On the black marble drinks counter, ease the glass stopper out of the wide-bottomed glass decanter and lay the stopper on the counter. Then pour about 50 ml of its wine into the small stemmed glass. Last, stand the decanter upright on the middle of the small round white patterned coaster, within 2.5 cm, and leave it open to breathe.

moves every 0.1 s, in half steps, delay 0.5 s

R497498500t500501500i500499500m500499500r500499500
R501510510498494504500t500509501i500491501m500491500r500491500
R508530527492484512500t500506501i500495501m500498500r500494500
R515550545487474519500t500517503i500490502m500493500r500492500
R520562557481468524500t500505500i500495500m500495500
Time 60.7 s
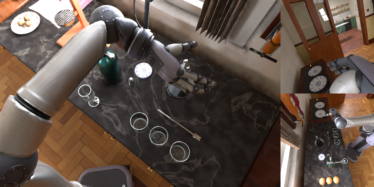C566 R529581302590538522522503403081t513490603i518589604m503590605r489590602e443576255

R521570561480464526500i500496500m500495500r500495500
R520570562478462527500m500496500
R518570561478462527500t500510500i500495500m500495500
R517568559477460525500t500501500i500501500m500499500
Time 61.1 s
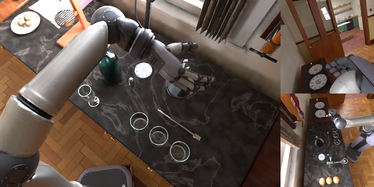C566 R529583304589540524525503403075t513496604i518582605m503584605r490583602e444576255

R515564556476460524500t500498500i500501500m500499500
R513562552474460522500m500501500e542508511
R509558547474460522500
R506554543475460520500
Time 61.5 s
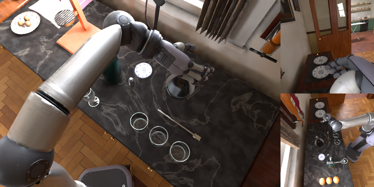C566 R533595315575556535544497410064t513501605i518578606m503579605r490578602e450575256

R502550538475460520500
R498546534473460518500
R494544532472460516500
R492542531472460516500
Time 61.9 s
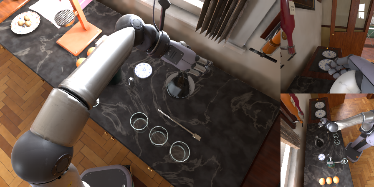C566 R535607324558571540563492423063t513502605i518578606m503578605r490578602e458576258

R489542530471460515500
R486544533469460513500
R489560533472464511500
R496578535478472508500e523526533
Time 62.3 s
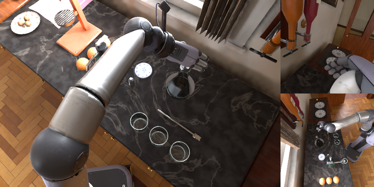C566 R535615331541582540579490440064t513501605i518578606m503578605r490578602e464578259

R502576530487482506500
R501550520
R499522508498496501500
hold
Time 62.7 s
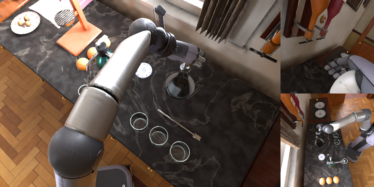C566 R533623336526591533591488461064t513501605i518578606m503578605r490578602e470579260

hold
hold
hold
hold
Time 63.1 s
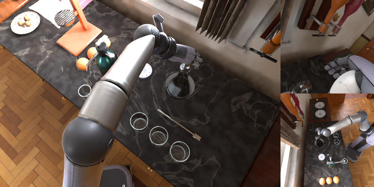C566 R533634340520594527595489471064t513501605i518578606m503578605r490578602e473583265

hold
R497496497
hold
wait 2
R501522507t500504500i500497500m500496500r500496500
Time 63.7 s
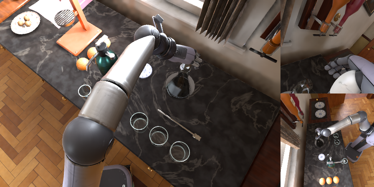C566 R533634340520594528595489471064t513501605i518578606m503578605r490578602e473583265

R507546515
R510564521
R514566522t500502500i500500499m500499500r500496500
R511558519t500509500i500496500m500497500r500496500
R509548513t500504500i500496500m500496500
R504532507t500502500i500498500m500499500r500498500
Rt500509499i500493499m500496499
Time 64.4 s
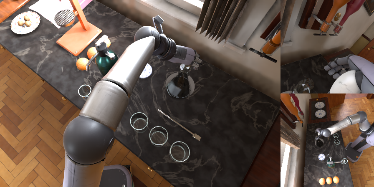C566 R533637341520594528595489471059t513503605i518576606m503575605r490575602e474584266

Rt500502500i500499500m500499500
Rt500508499i500496500m500496500r500495500
Rt500504500i500494500m500494500r500493500
Rt500510500i500488500m500488500r500488500
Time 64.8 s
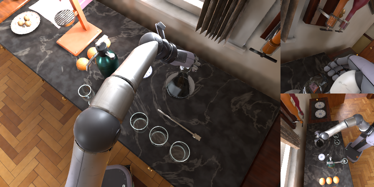C566 R536647345520594528595489471050t513510605i518572605m503572605r490571602e476589271

Rt500503500i500488500m500488500r500488500
Rt500501500i500499500m500499500r500496500
Rt501511498i500496499m500500499r500501500
Rt501520495i499493498m500499498
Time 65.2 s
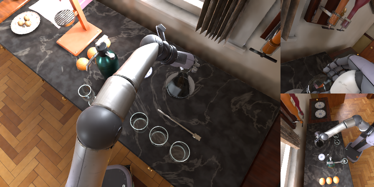C566 R536649345520594528595489471043t513514604i518569605m504570605r490569602e476590272

Rt501522494i499490498m500496498
Rt501521494i499487497m500492498r500499500
R500492497i500486497r500498500
R499488496
